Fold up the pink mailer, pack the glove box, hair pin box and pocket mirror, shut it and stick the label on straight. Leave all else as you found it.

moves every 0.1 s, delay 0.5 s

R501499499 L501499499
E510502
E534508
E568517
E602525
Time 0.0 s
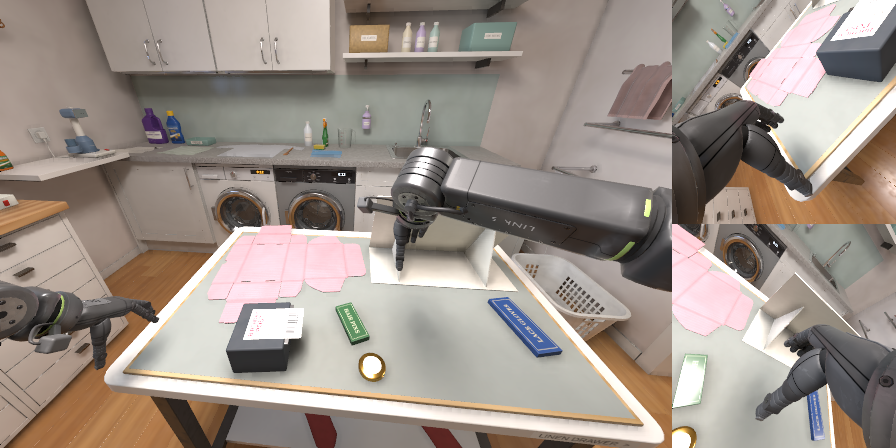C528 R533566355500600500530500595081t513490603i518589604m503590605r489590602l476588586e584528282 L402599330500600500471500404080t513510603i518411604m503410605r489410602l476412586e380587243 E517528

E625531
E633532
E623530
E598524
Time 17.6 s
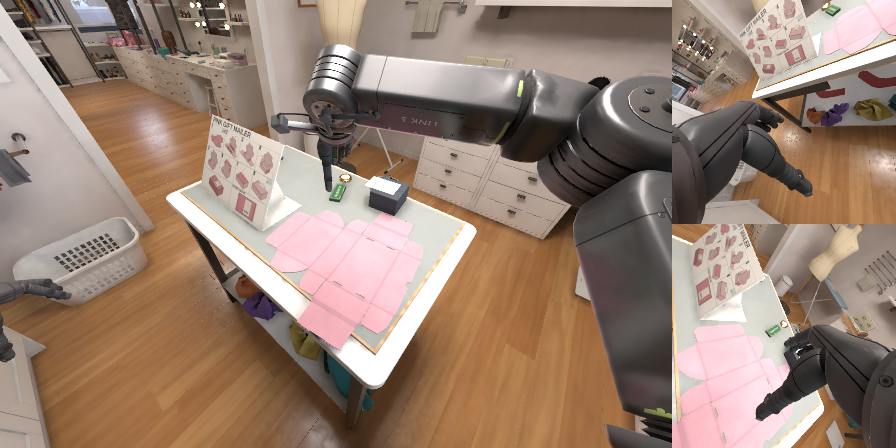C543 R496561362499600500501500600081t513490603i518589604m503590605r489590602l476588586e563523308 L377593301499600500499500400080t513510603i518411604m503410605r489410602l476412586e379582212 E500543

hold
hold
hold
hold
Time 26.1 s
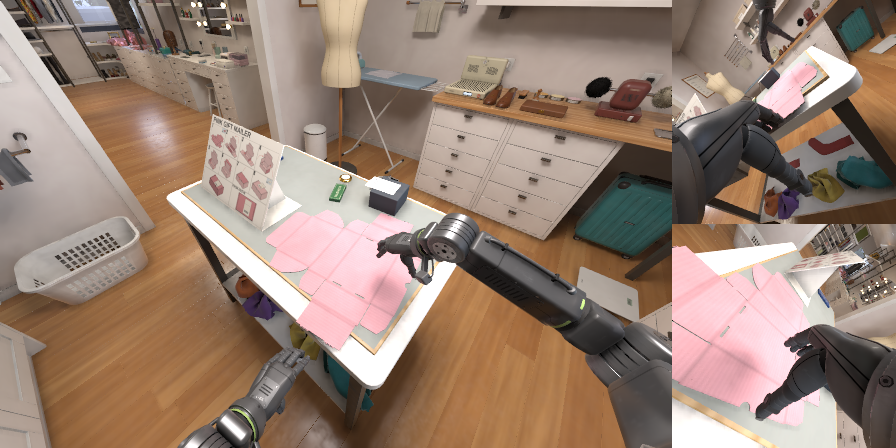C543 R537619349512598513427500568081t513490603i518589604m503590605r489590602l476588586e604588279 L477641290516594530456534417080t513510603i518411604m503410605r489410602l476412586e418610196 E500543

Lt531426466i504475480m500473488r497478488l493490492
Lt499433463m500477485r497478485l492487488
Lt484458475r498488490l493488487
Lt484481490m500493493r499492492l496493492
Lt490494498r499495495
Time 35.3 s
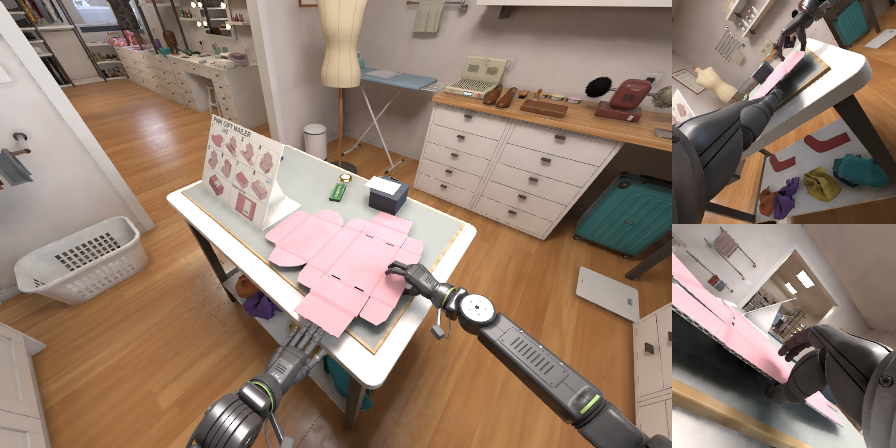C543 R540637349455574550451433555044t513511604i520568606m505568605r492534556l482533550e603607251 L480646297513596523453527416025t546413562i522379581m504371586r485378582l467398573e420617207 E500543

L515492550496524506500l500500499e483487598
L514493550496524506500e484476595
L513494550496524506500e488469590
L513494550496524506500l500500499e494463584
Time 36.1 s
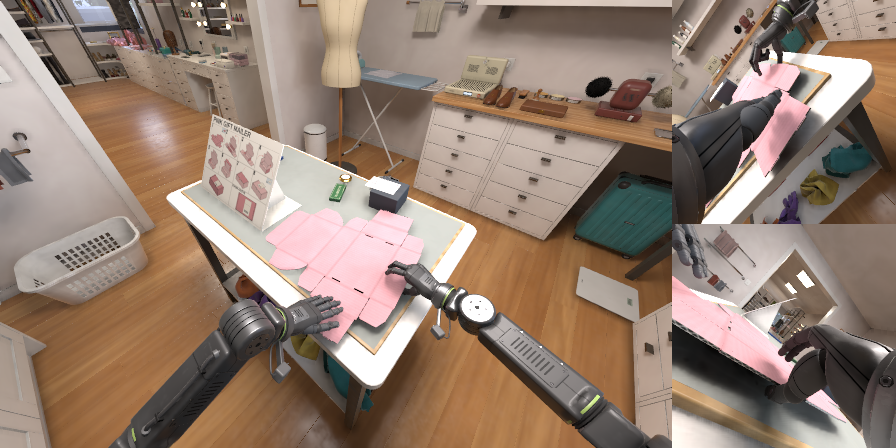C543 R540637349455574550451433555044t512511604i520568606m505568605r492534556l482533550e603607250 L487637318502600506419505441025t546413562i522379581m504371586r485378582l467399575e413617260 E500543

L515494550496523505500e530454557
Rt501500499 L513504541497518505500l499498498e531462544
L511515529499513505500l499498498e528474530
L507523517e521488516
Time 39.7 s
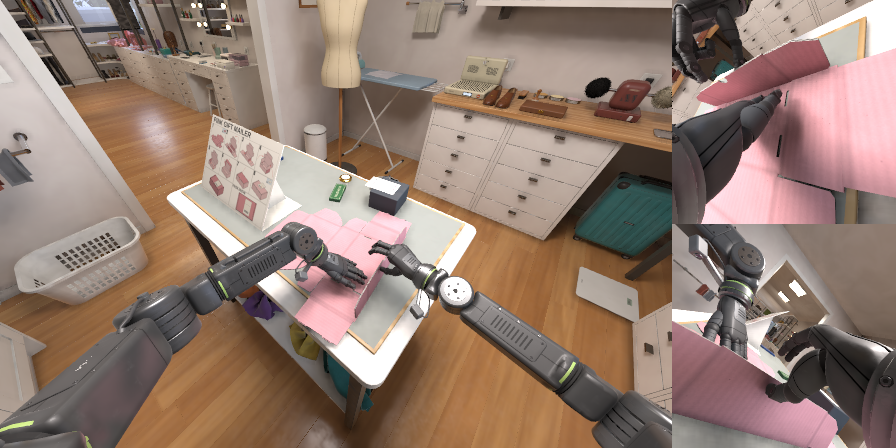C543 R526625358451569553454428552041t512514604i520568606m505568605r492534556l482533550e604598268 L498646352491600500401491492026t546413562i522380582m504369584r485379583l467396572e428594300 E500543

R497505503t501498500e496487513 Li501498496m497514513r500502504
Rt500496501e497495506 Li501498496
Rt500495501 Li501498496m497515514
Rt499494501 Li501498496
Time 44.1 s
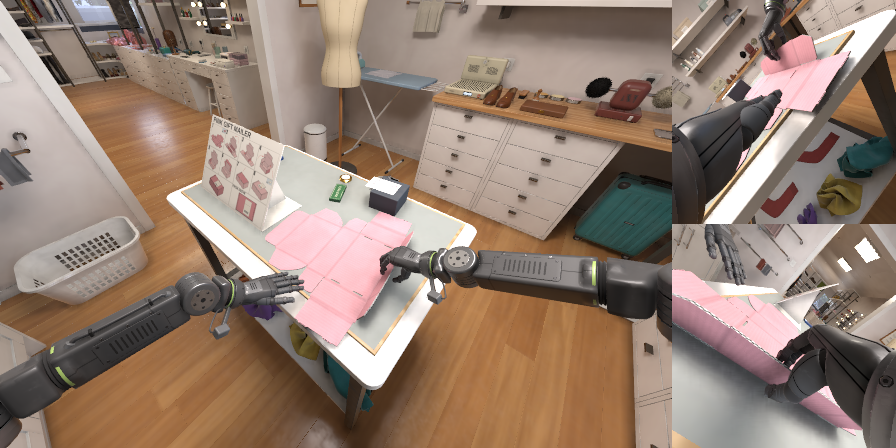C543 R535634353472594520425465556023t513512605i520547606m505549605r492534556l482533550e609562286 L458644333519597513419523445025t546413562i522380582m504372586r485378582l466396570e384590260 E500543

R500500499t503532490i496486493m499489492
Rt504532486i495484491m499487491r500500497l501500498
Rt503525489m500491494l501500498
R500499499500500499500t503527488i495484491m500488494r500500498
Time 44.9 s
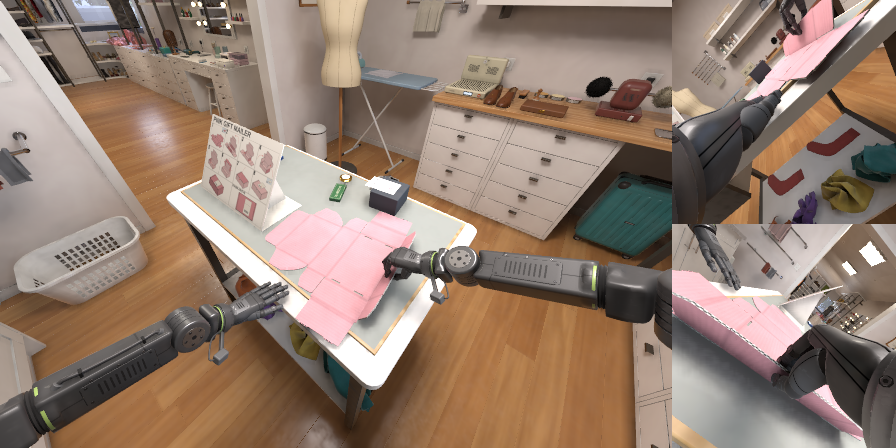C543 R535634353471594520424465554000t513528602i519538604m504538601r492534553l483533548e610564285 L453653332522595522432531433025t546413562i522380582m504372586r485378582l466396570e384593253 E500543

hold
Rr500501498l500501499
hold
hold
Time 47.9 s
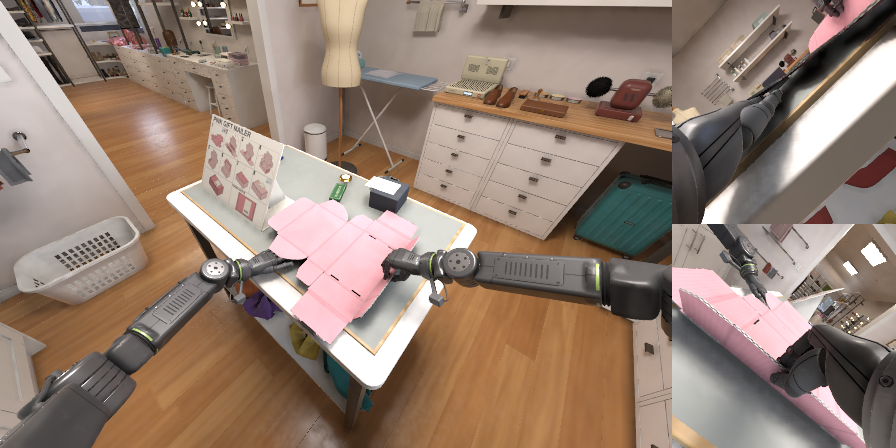C543 R534633350472594520423466554000t514527603i519537604m505537603r491536547l482535543e610561286 L457654369537588528430547446025t546413562i522380582m504371585r485379582l466396570e406604277 E500543

hold
R500499499t502529485i494485491m499488491r500501499
hold
Li499501501
hold
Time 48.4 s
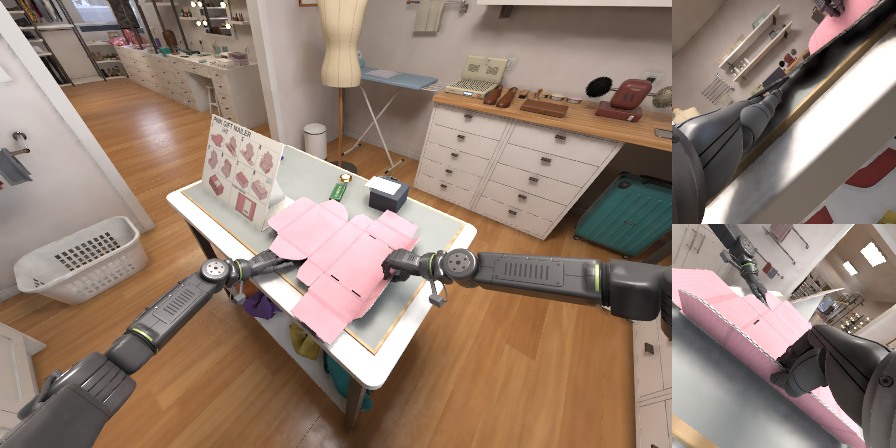C543 R534633350472594520423466554000t514527603i519537604m505537603r491536547l482535543e610561286 L457654369537588528430547446025t546413562i523380582m504371586r485379582l466396570e406605277 E500543

hold
Rt500516494i497492496m499494496 Lm500499500
Rt500499500i500499500m500499500
Ri500501500m500501500
Rt500499500i500501500m499501500
Rt500500499i500503501m500503500 Lm500499499
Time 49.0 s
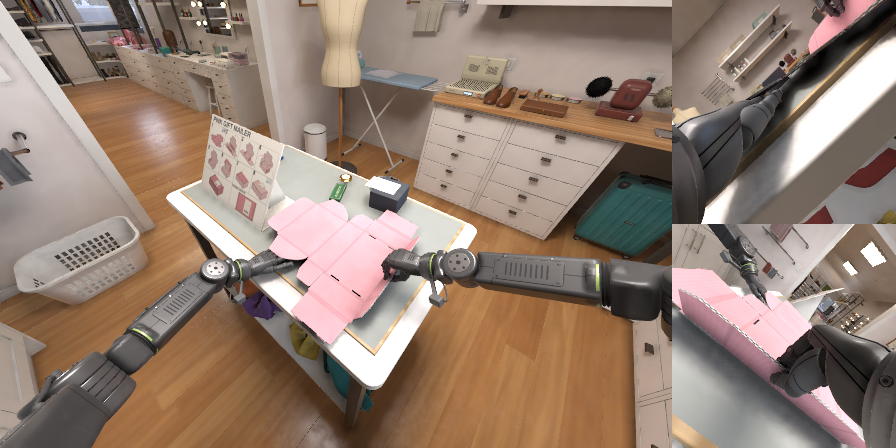C543 R534633350472594520423466554000t514527603i519537604m504537603r491536547l482535543e610561286 L457654368537588528430547446024t546413562i522380582m504372586r485379582l466396570e406604277 E500543

Rt500499500i501504501m500503500 Li500499499
Rt499493500i501516500m500514501r500499503l500500502
Rt499486501i501527499m500520502l500499502
Rt499483501i501525500m500521502r500498506l501498505
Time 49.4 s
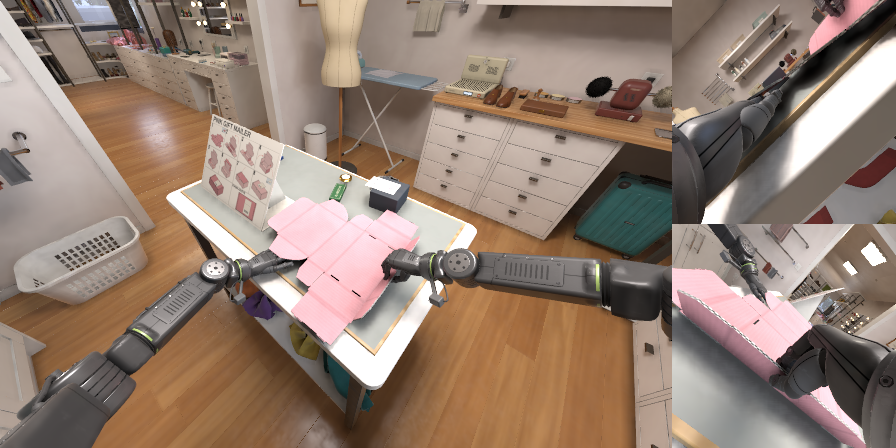C543 R534633350472594520423466554001t514524604i519537604m505538603r491536547l482535543e610561286 L457654368537588528430547446025t546413562i522380582m504371586r485379582l466396570e406604277 E500543

Rt500489500i500517500m500517501r500500503l500499503 Lm500501501
Rt500497500i500507501r500501503 Lm500500499
Rt500502500r500500502l500500501 Li500501501m500500499
Rt500504500r500500502l501500501 Lm500501500
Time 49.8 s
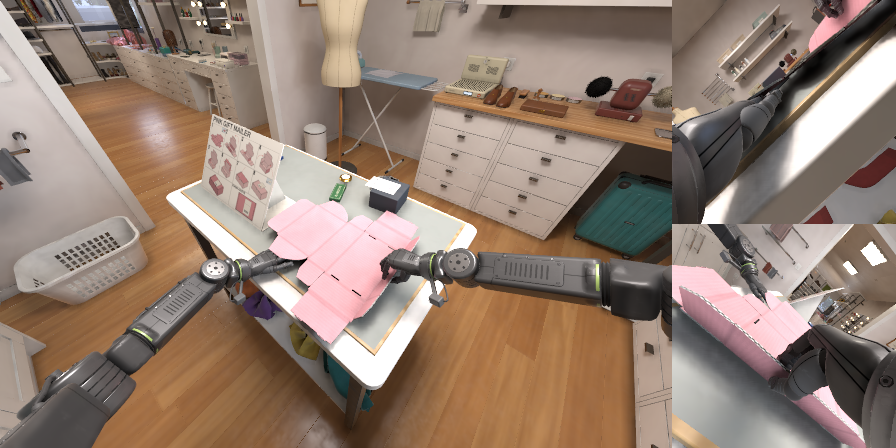C543 R534633350472594520423466554021t513517604i520551605m505551604r491535549l482534544e610561286 L457654368537588528430547446026t546413562i522379581m504370585r485379582l466396570e406604276 E500543

Rl501500501 Lm500501501
Rr500500501l500500501 Lm500500501
Rm501500500r500499501l500500501
Rl500500501
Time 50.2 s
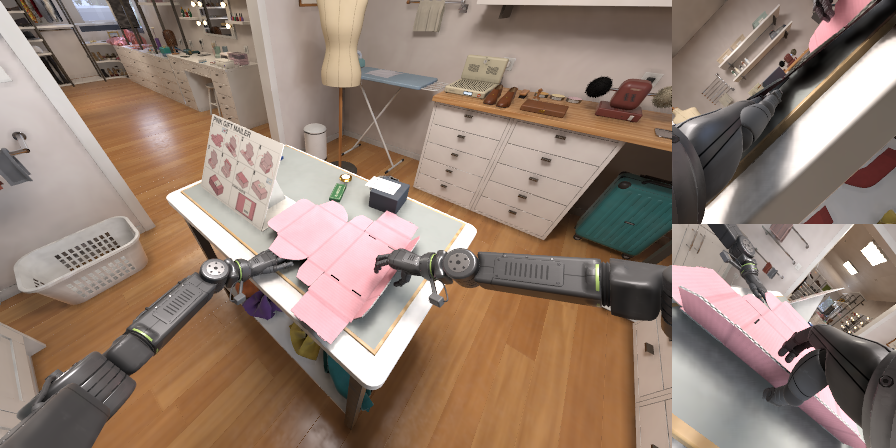C543 R534633350472594520423466554047t513508604i520568605m505567605r491535553l481533547e610561286 L457654368537588528430547446025t546413562i522379581m504371585r485379582l466396570e406604276 E500543

Re501508497
Rl501500501
Re503517492
Lm500499499
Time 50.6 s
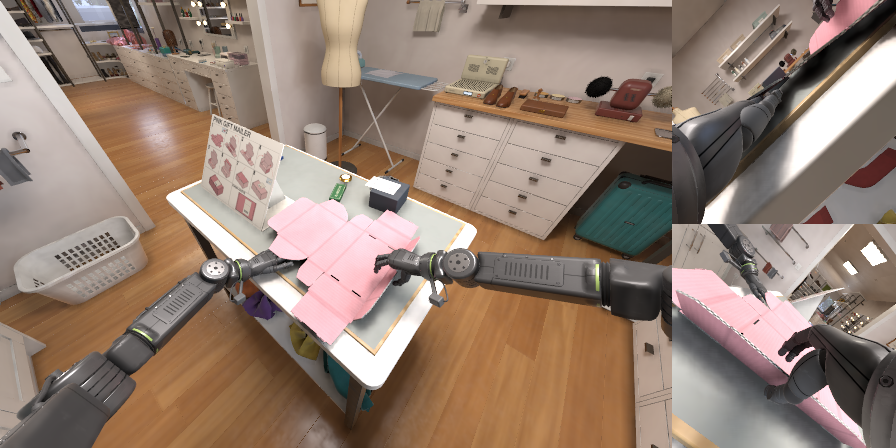C543 R534633350472594520423466554044t513511604i520568605m505568605r491535555l482533549e610561286 L457654368537588528430547446025t546413562i522380582m504371585r485379582l466396570e406604276 E500543

Re503523489 Lm500500499
Re503526487 Li500499499
Re502530485 Lm500501500
R502487496e506517485
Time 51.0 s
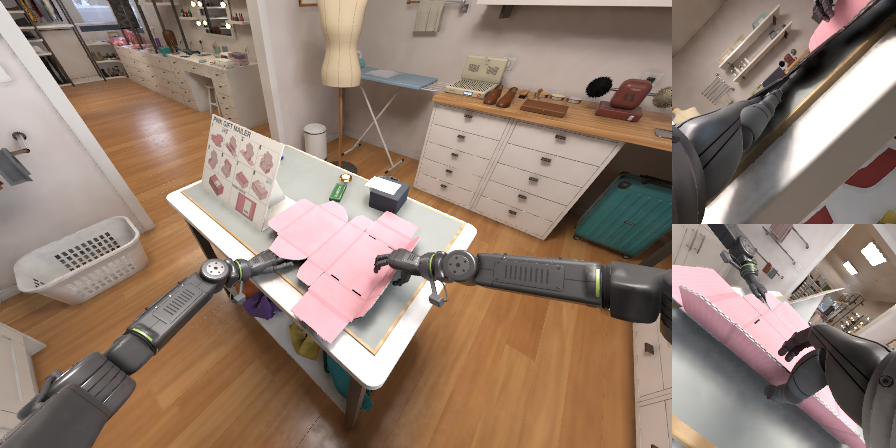C543 R534633350472594520423466554044t513511604i520568605m506568605r491534555l482533550e610563285 L457654368537588528430547446025t546413562i522380582m504371586r485379582l466396570e406605276 E500543

R505468491500501499500e511498485
R495457482498502497500 Lm500499500
R478459472496503495500
R460471465495504492500 Lm500500501
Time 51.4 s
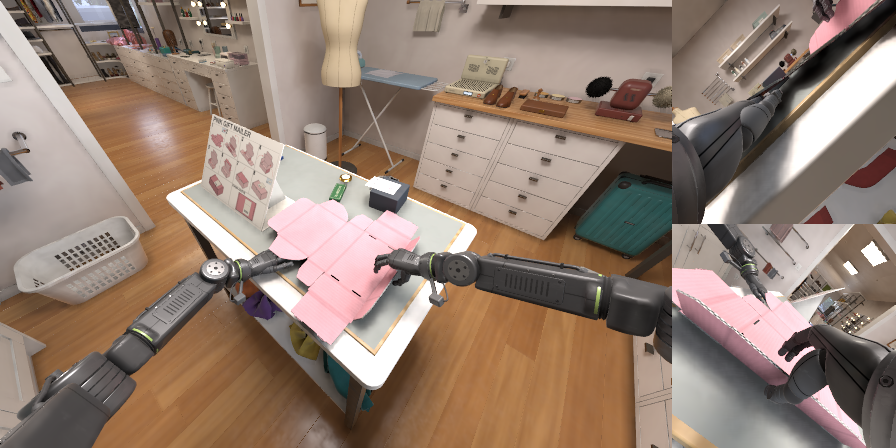C543 R534633350472594519423466554044t513511604i520568605m506568605r491534555l482533550e611570281 L457654368537588528430547446025t546413562i522379581m504371585r485379582l466396570e406605276 E500543

R448483464495506489500 Lm500501501
R442494467499506486500
R440504472504506483500
R440513477508504481500 Li500501500m500501500
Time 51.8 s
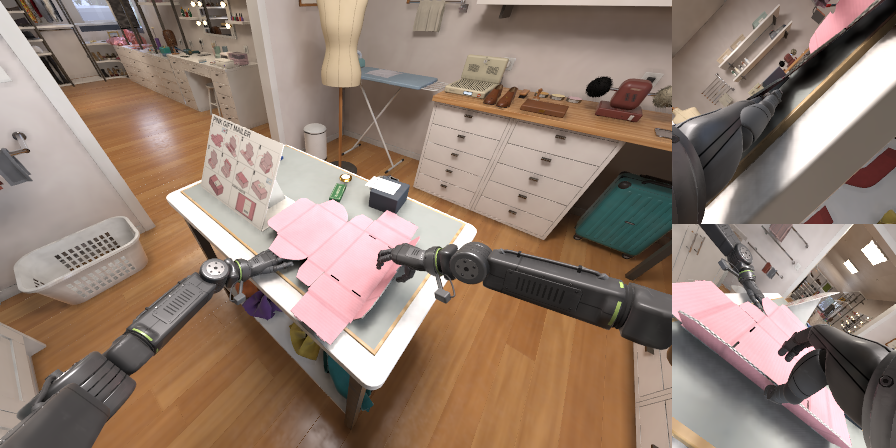C543 R532623346474595518423469556044t513511604i520568605m506568605r491534555l482533550e614569277 L457654369537588528430547446025t546413562i522379581m504370585r485379582l466396570e406605277 E500543

R440519479510503480500
R448530483509502482500e438531533 Lm500497496
R461543487507502487500e449531519 Li500501501
R477546491505501492500
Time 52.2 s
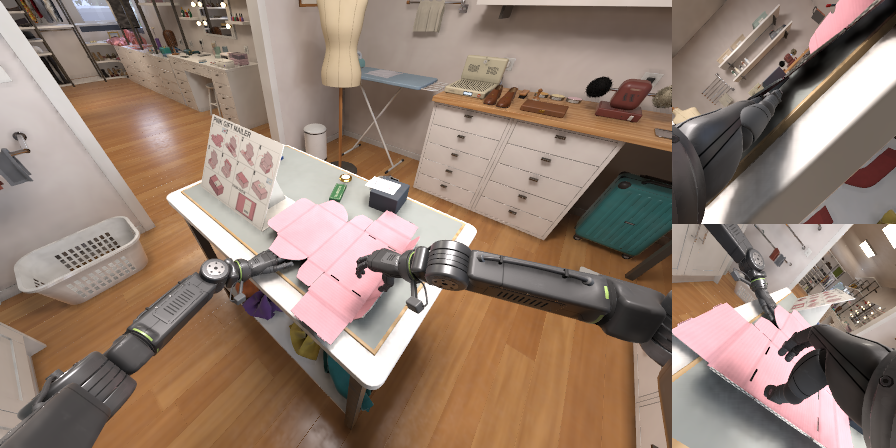C543 R516620335489598516423482561044t513511604i520568605m506568605r491534555l482533550e607573285 L457654369537588528430547446024t546413562i522379581m504374589r485379582l466396570e406605277 E500543

R490539494 Li501500501
R497529496 Li501500501
R500521498
R501515499 Li500499499
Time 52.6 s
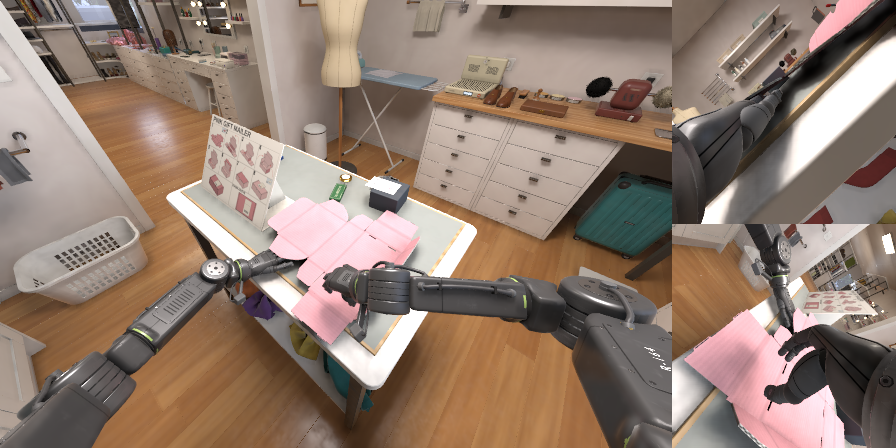C543 R500629330510597524422492562044t513511604i520568605m506568605r491534555l482533550e589583296 L457654368537588528430547446023t546413562i522380581m504375590r485379582l466396570e407604276 E500543

R501509499
hold
Rt500500501 Li500498498
Li500498498
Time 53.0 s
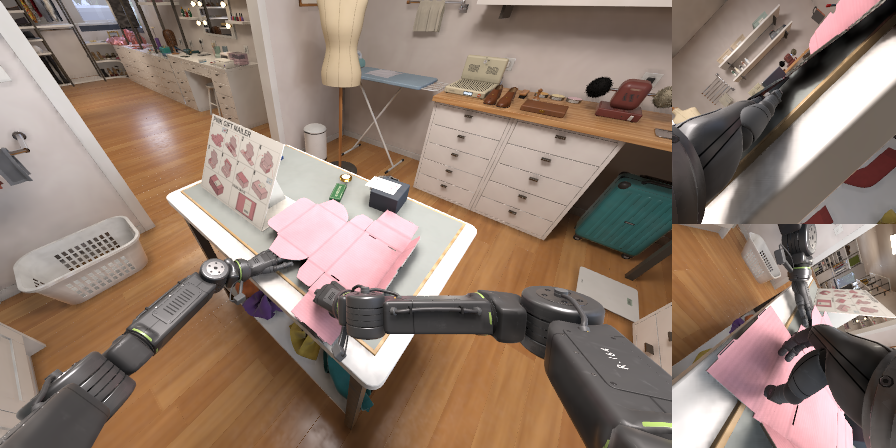C543 R497640329513596527422493562044t513511604i520568605m506568605r491534555l482533550e584590295 L457654368537588528430547446023t546413562i523381583m504374589r485379582l466396570e406604277 E500543

Ri501499500 L500499500i500498498m500501500
L502498503500502500500i500498498m500497496
R502504500500500500500t502499500 L510493514499508502500i499499498
L518486524497514504500
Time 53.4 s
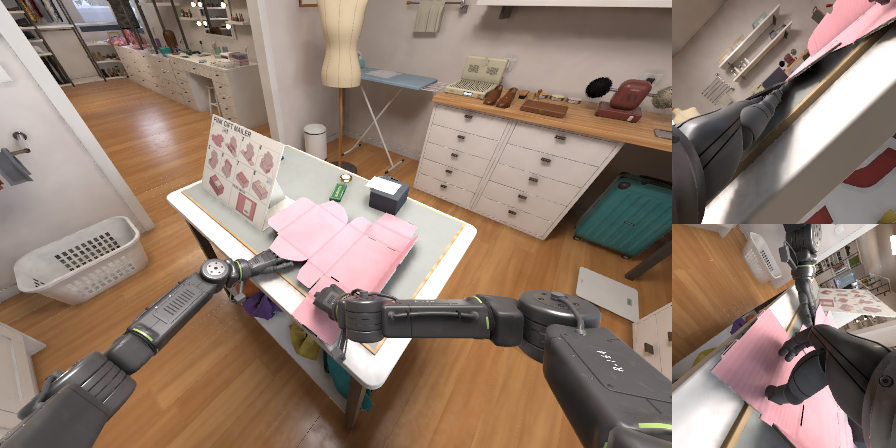C543 R497641329513595527422493562044t512511604i519568605m506568605r491534555l482533550e584590295 L457654369537588528430547446023t546413562i523380582m504374589r485379582l466396570e407605277 E500543

Rt503499500 L519475522497516504500m500497496
L516466512498515503500
L514461500499514502500m500501500
R502504499t503500501 L515461493500513501500m500497497
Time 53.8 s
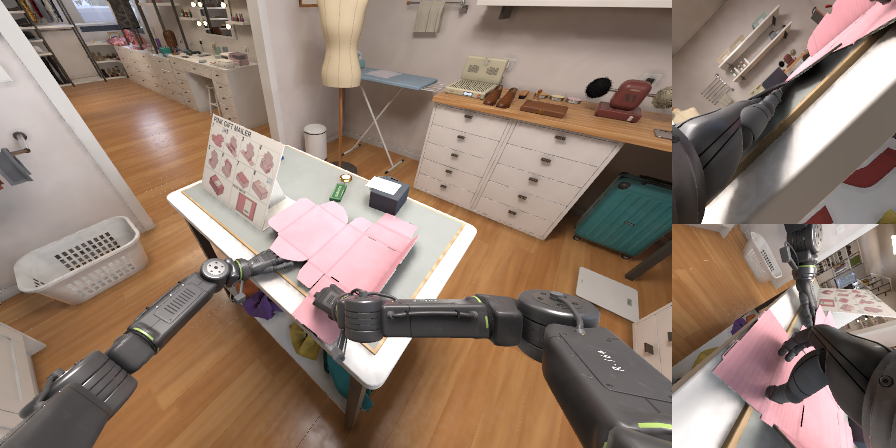C543 R497641329513595527422494562044t511511604i520568605m506568605r491534555l482533550e584590295 L458654370537589527429546447024t546413562i523379581m504374590r485379582l466396570e408604279 E500543

Rt503501501 L520464489500513500500t500499499i501497496
Ri501501501 L524467486500513500500
Rt504501501 L527469484499515503500t501499498i501499498m500500499e499486511
Rt504501500 L529472483498517505500t503500497m500500499e502484514
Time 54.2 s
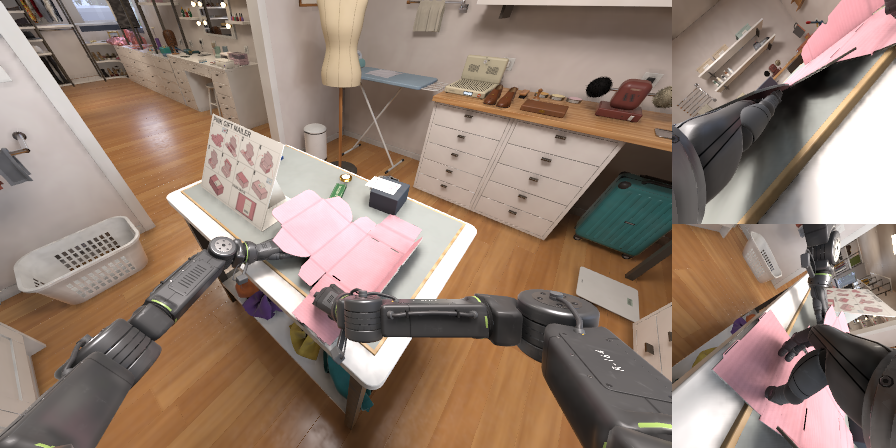C543 R496641329513596527422493562044t512510604i520567605m506568605r491534555l482533550e584590295 L463645375538591519419542459023t546413563i521381583m504374590r485379582l466396570e413598288 E500543

Ri502502500 L531477482498517507500t504500497i502499498m500500499e506484516
Rt504501500 L533484481498516507500t503500498m500501500
L535491479499514506500t504500499m500497496
L535497477499513506500t501500500i503497495
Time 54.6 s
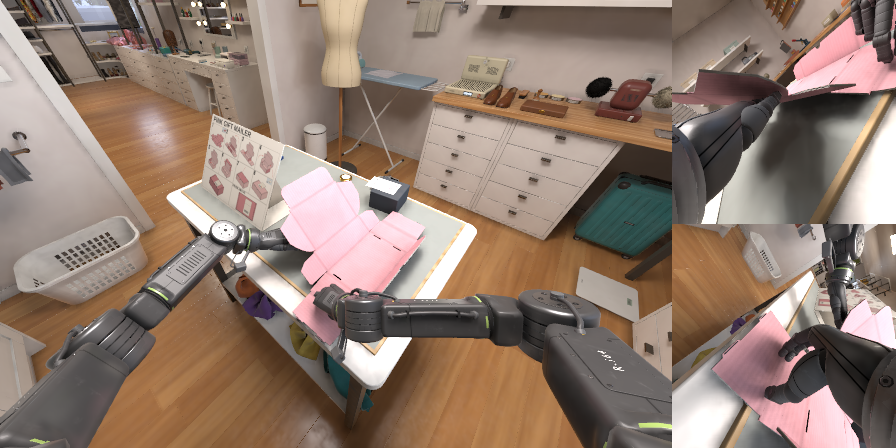C543 R497641329513595527422493562044t512510605i519567606m506568605r491534555l482533550e584590295 L470635371539591513414541471024t544413564i521380583m504372587r485379582l466396570e411595291 E500543

Ri501501500 L534503479499511506500t499500501i503496494
L530507481499510506500i503496494
L526510484500508506500t498500501i503496494
Rt505502500i499499500 L521510486500505506500i503496493
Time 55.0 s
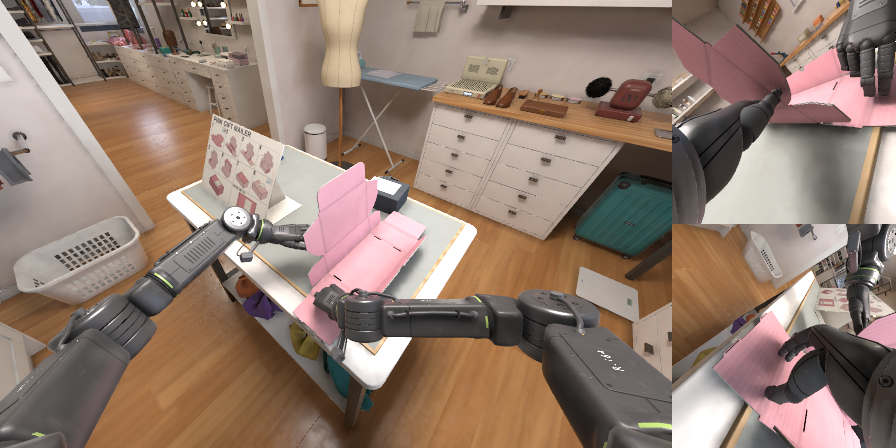C543 R497641329513595527422494562044t512510605i520567605m506568605r491534555l482533550e584590295 L479629365534594505407534486021t548413561i521383585m504376591r485379582l466396570e413591295 E500543

L514508490i503496492
Li503495492
L502501498500501501500i502496491
Rt506501500 Li501500497m500498497
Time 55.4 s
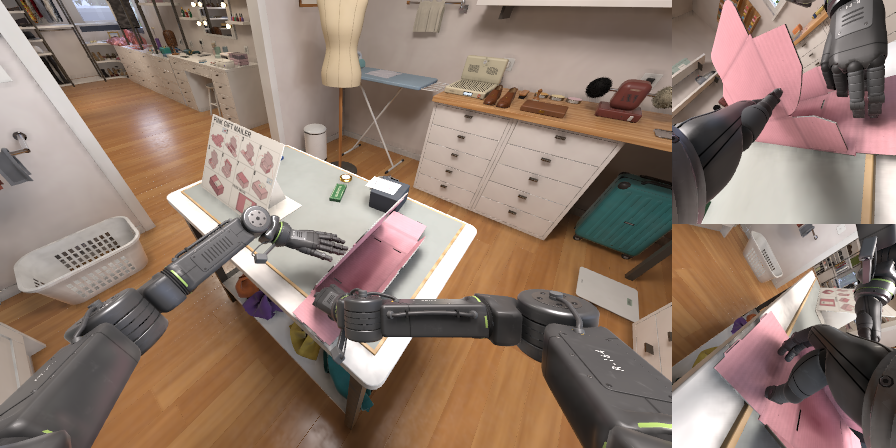C543 R497641329514596526422494562045t512511605i521568605m506568605r491534555l482533550e584590295 L489631359528596501404528497022t547413562i522381584m504374589r485379582l466396570e417591297 E500543

L500500499i499503504
Li498503507m501497496
Li498502506
Li498502504m502497495
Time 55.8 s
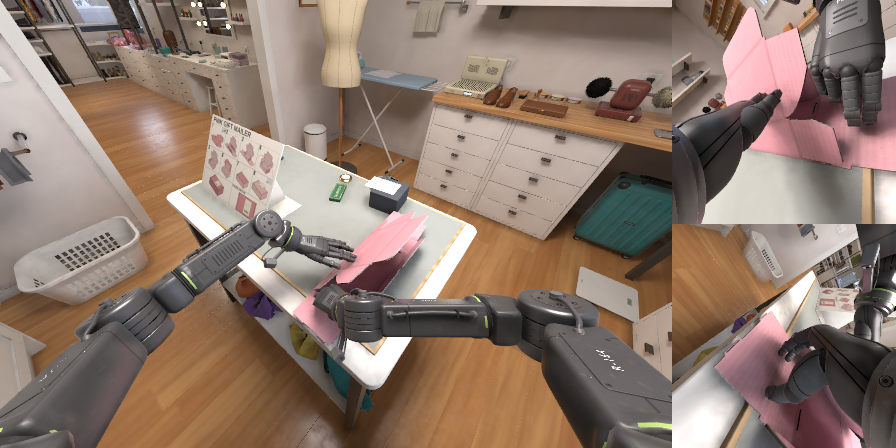C543 R497641329514596526422494562044t512511604i520568605m506568605r491534555l482533550e584590295 L492633356525597500403525499025t546413562i525376575m503374589r485379582l466396570e418592297 E500543

L499499501500500500500m502496495
Rt506502501 L489494512500498496500i500503503m501496494
L476489524501495492500i500502502
L462493532501490489500m499498497
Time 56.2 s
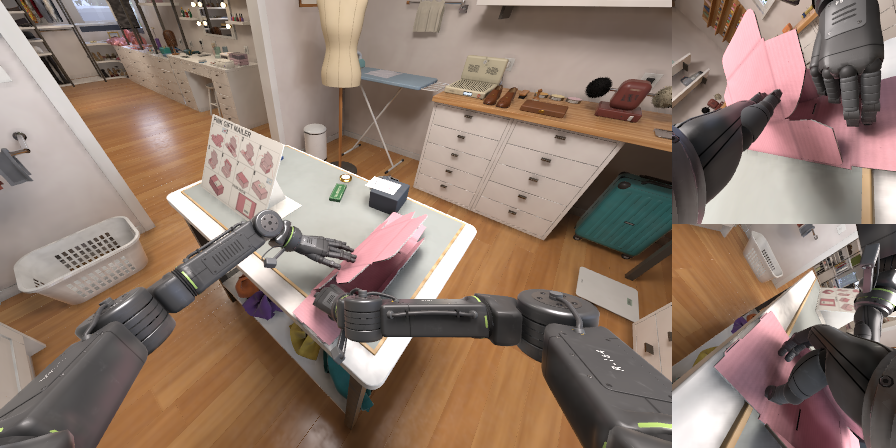C543 R497641329514596526422494562044t512511604i520568605m506568605r491534555l482533550e584590295 L492633356525597500403525499024t546413562i523377579m503374589r485379582l466396570e418592297 E500543

L455503533501486489500
L451516526501484491500
L450526517501483494500m500498498e486509486
L451528499501485498500i501500500
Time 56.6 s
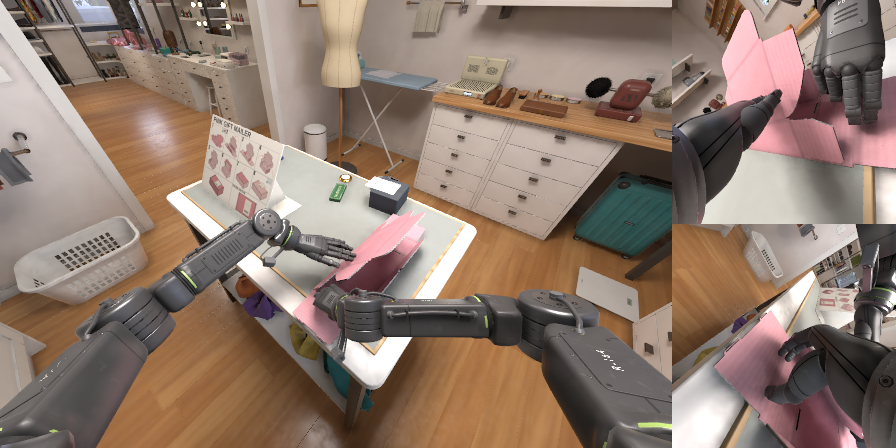C543 R497641329514596526422494562044t513511604i520568605m506568605r491534555l482533550e583590295 L489631359528596500404528497024t546413562i522380582m504372587r485379582l466396570e418591298 E500543

L453526481500486501500m500498497
L456522467500488504500m500498497
L459519461499489505500
L471513468499492504500m500498498
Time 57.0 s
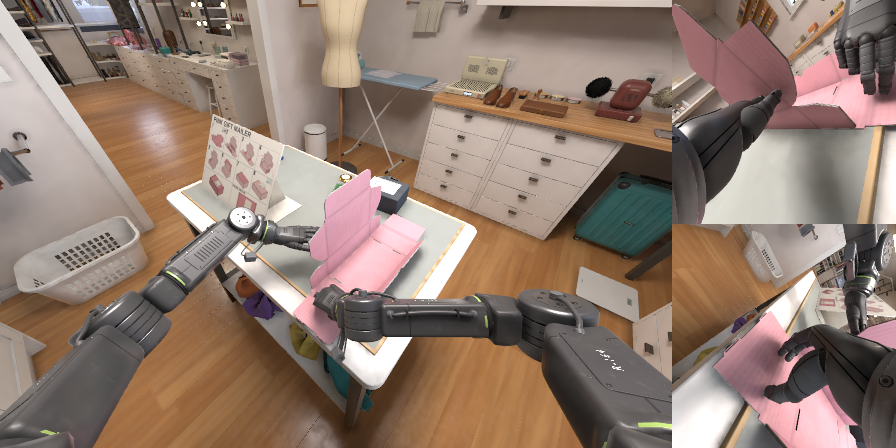C543 R497641329514596526422494562044t513511605i520568605m506568605r491534555l482533550e584590295 L475634369538592506409539483024t546413562i522380582m504372587r485379582l466396570e416593295 E500543

hold
Lm500498497
L499501498
Lm500501500
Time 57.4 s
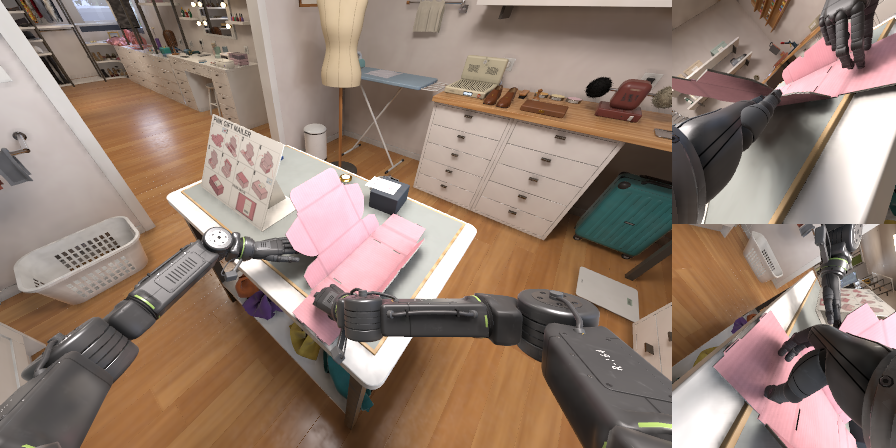C543 R497641329514596526422494562044t512511605i520568605m506568605r491534555l482533550e584590295 L461642362535593512412536470024t546413562i523380582m504372587r485379582l466396570e403596283 E500543

Lm500501501
R502494500t502503500i500498500m500499500 L497500491499499501500
R502474500t501511499i499495500m499495500r500500499l500500499 L489500473498497504500
R502453501t501520496i499490498m499491498r500500497l500500498e506477510 L486501456497495506500e466484468
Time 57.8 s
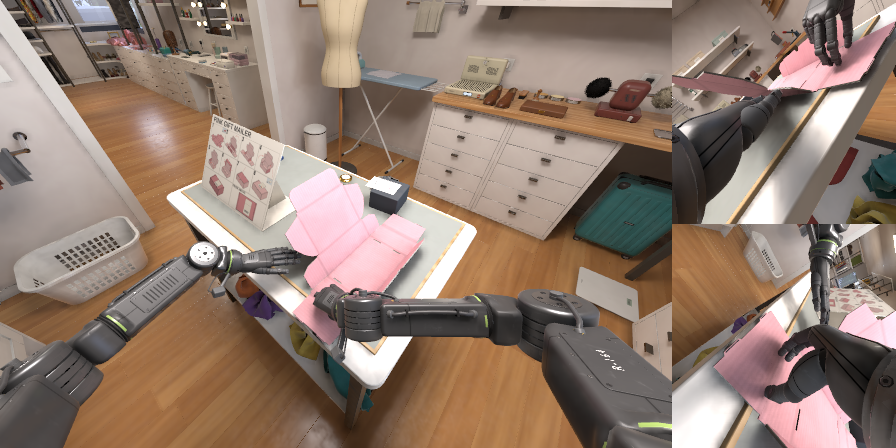C543 R497641329514596526422494562044t512511605i520568605m506568605r491534555l482533550e584590295 L456644357532594513412535466025t546413562i523380582m504370584r485379582l466396570e398596278 E500543

R504438502500500501500t499498500i500501500m500500501r500500501l500500501e507468514 L490503446497495507500e464480464
R511441509499501502500m500503501l500500501 L498505450498496505500
R525458523497503505500r500500502 L502505467
R537476537496506508500m500502500 L503503484499499501500
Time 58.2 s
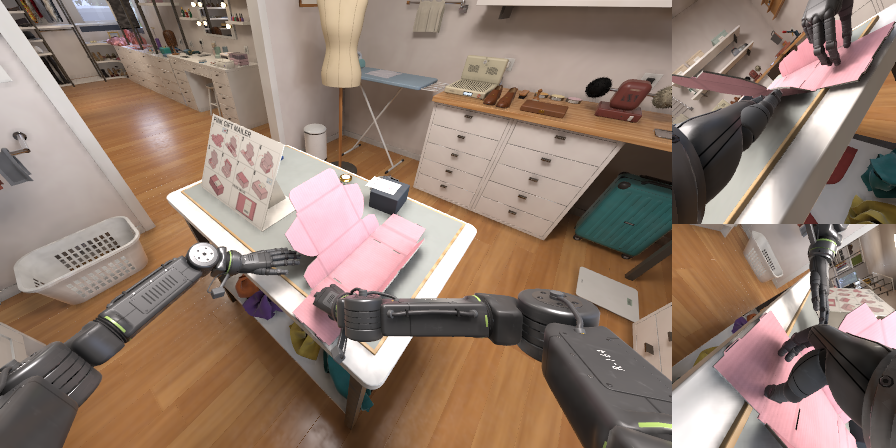C543 R497639329514596526422494562038t514515605i520565606m505566605r491534555l482533550e584589295 L455644354531594512412533465025t546413562i523380582m504371585r485379582l466396570e396596275 E500543

R546490546495507511500
R549497550495507512500
R550499550495507512500
R550500550496508511500
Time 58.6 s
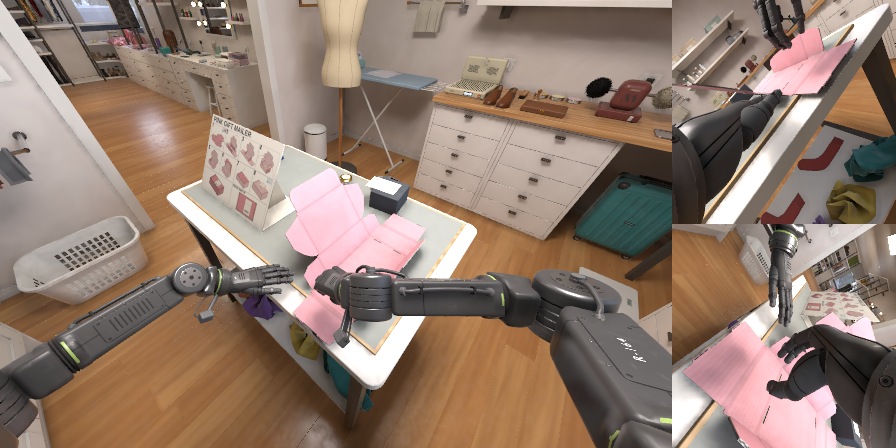C543 R500622332512596525423493563039t513514605i520566605m505565605r491534556l482533550e589580299 L453645340524596512412527460024t546413562i523380582m504371585r485379582l466396570e386590266 E500543

R550500550496508511500e517487490
R544507548494507509500
R533521543492506505500
R518536535489505499500
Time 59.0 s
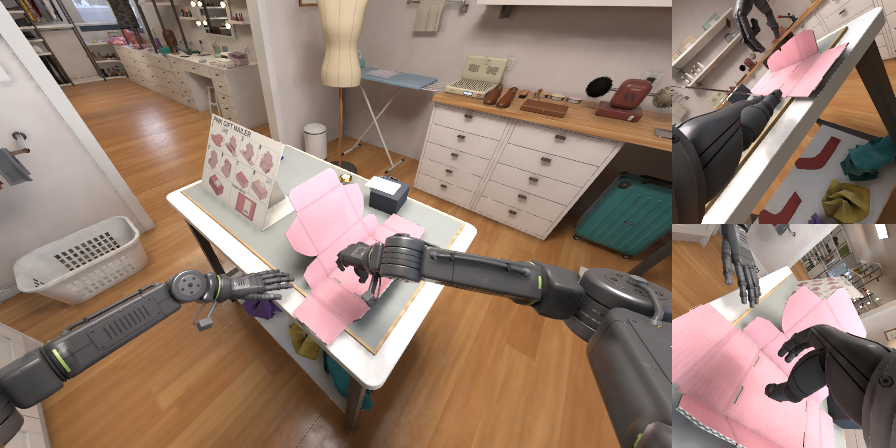C543 R514620347502598519428488569041t513513605i520566606m505566605r492534556l482533550e599576292 L453646339524597511413526459024t546413562i523380582m504371585r485379582l466396570e385590264 E500543

R504548525487503493500
R496549515487501490500
R494540506491500492500
R496529501
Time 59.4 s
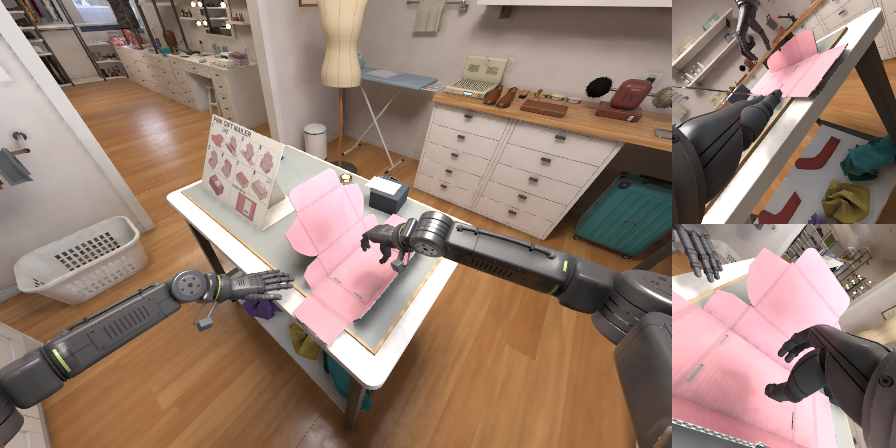C543 R528622362493599512435486575041t513513605i520566606m505566605r492534556l482533550e602572291 L453646339524597511413526459024t546413562i523380582m504371585r485379582l466396570e385590265 E500543

R498522498 L501499498
R500516498
R500510498
hold
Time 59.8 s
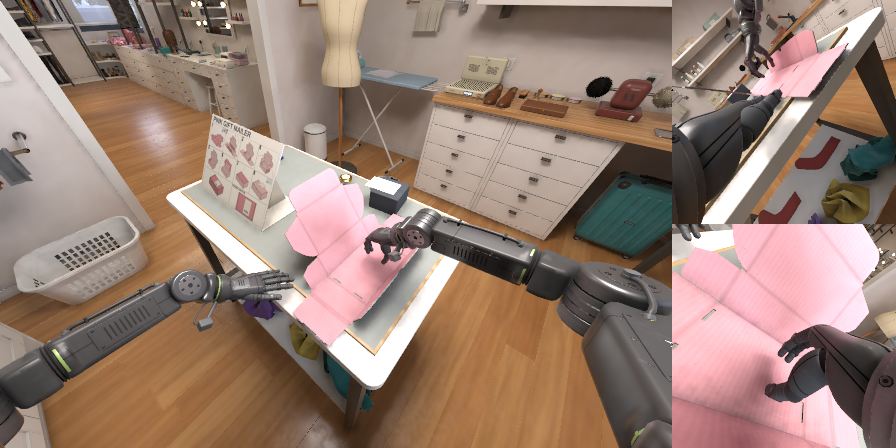C543 R529637368500600498437501578041t513513605i520566606m505566605r492534556l482533550e593576297 L453646338524597511413526459024t546413562i523380582m504371585r485379582l466396570e386590264 E500543

hold
hold
hold
hold
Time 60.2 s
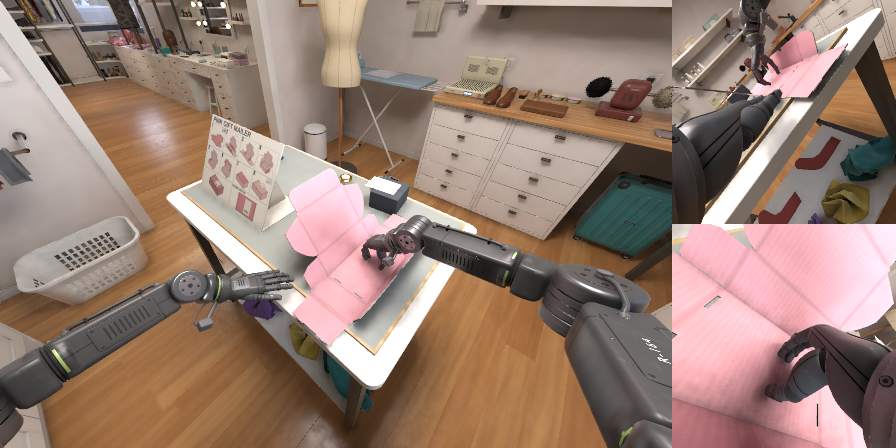C543 R528641369501600498437502578040t513513605i520566605m505566605r492534556l482533550e590578298 L453646339524596511413526459024t546413562i523380582m504371585r485379582l466396570e385590265 E500543

Rm501502501
hold
Ri501502501
L500500501
Rm500503501
hold
Ri500503500
Rm500503501
L502500500
Rm500504501 L508507506
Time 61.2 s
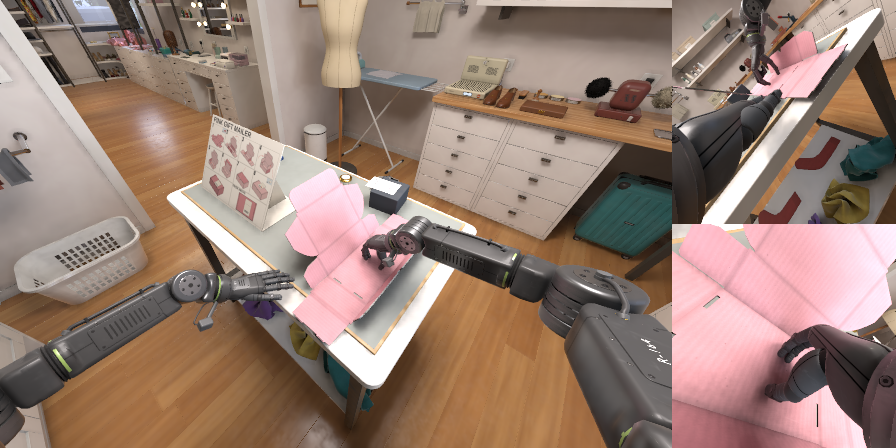C543 R528641369501600499437501578040t513513605i520565605m506565605r492534556l482533550e591579298 L453646339524596511412526459024t546413562i523380582m504371585r485379582l466396570e386590265 E500543

L516515514
L526516527
L533511535
Ri500503501 L534504528
L532501511
L529499490501498501500
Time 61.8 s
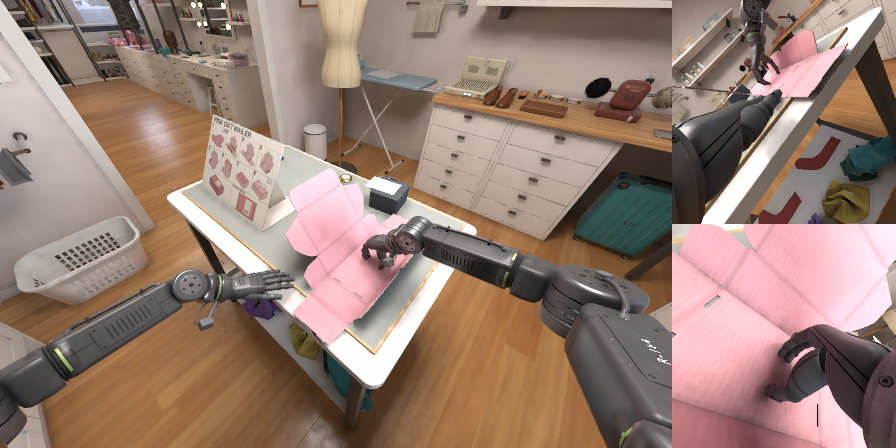C543 R528642369501600499437501578040t513513605i520566605m505566605r492534556l482533550e591579298 L454647340524596511413526459024t546413562i523380582m504371585r485379582l466396570e388592267 E500543

L528498474501496501500
L529496473i500499499
L532494481500498499500
Ri501504501m501504502 L532492491500498499500
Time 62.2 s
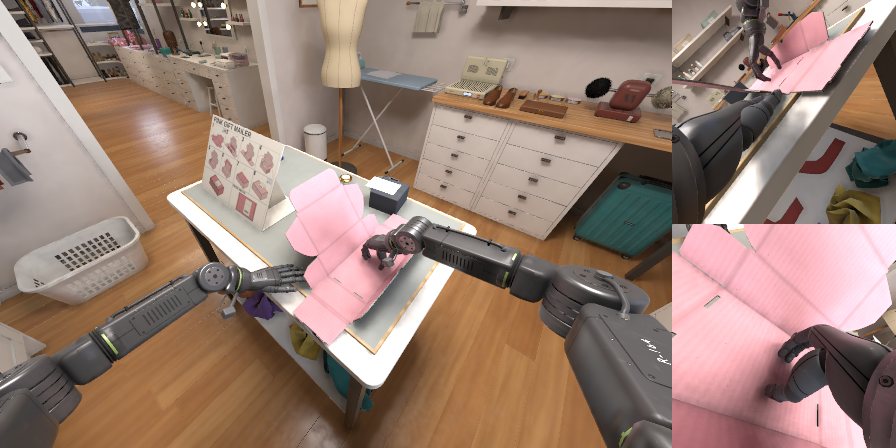C543 R528641369501600499437501578040t513513605i520565605m505566605r492534556l482533550e591579298 L463651349524597510412526459024t546413562i523380582m504371585r485379582l466396570e397597275 E500543

L530492496500496499500
Ri501504500 L527492498500495500500
L521494497500494500500m502498498
Rm500504501 L510497481500489500500
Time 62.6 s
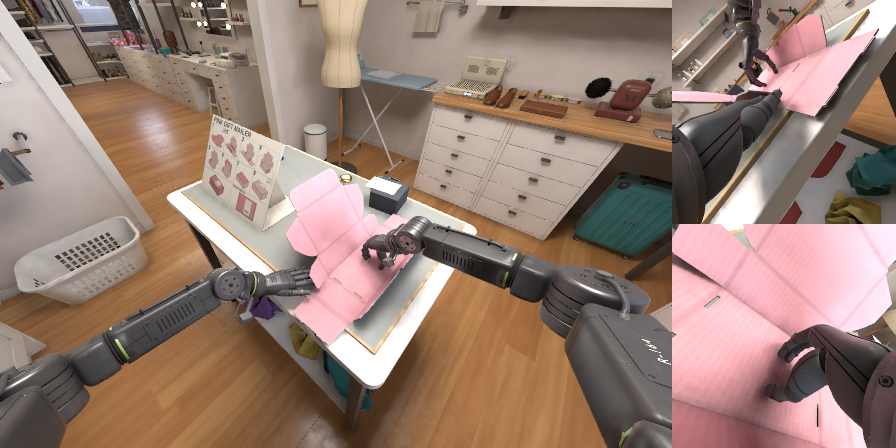C543 R528641369501600499437501578041t513513605i520566605m505566605r492534556l482533550e591579298 L472650343522597512414525456024t546413562i521380582m503371585r485379582l466396570e396598274 E500543

Ri500504500 L499499460500483500500m501498498
L497501441500479500500
L503500433500476500500
L514501436500475500500m499500500
